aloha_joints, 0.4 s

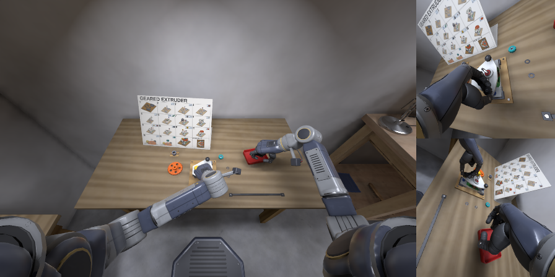R joints 60 42 -62 80 71 -85 -67, 481 -251 126, 0 0 -100, 34 94 0, 11, tips 18 28 106, 17 66 107, 6 43 74, -10 40 66, -22 39 59. L joints 9 21 -71 92 -17 -94 83, 412 2 70, 0 -1 -100, -93 -38 0, 17, tips 14 -30 124, 24 -61 126, 6 -62 124, -10 -43 56, -22 -42 51. Torso joints 717. Base. Head 0 50. Camera 110 -1 733, 64 0 -77, 0 -100 0
[0.156, 0.367, -1.247, 1.608, -0.293, -1.641, 1.443, 0.18, 0.014, -0.030, 0.124, 0.024, -0.061, 0.126, 0.006, -0.062, 0.124, -0.010, -0.043, 0.056, -0.022, -0.042, 0.051, 1.046, 0.725, -1.083, 1.393, 1.234, -1.482, -1.164, 0.12, 0.018, 0.028, 0.106, 0.017, 0.066, 0.107, 0.006, 0.043, 0.074, -0.010, 0.040, 0.066, -0.022, 0.039, 0.059, 0.717, 0.000, 0.000, 0.000, 0.000, 0.873]

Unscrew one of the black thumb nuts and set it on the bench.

[-0.138, 0.475, -1.039, 1.436, -0.227, -1.881, 1.807, 0.02, 0.018, -0.041, 0.121, 0.022, -0.054, 0.124, 0.006, -0.058, 0.123, -0.010, -0.043, 0.056, -0.021, -0.042, 0.051, 1.047, 0.724, -1.084, 1.395, 1.233, -1.482, -1.163, 0.12, 0.018, 0.028, 0.107, 0.018, 0.066, 0.107, 0.006, 0.043, 0.074, -0.010, 0.040, 0.066, -0.021, 0.039, 0.059, 0.717, 0.000, 0.000, 0.000, 0.000, 0.873]
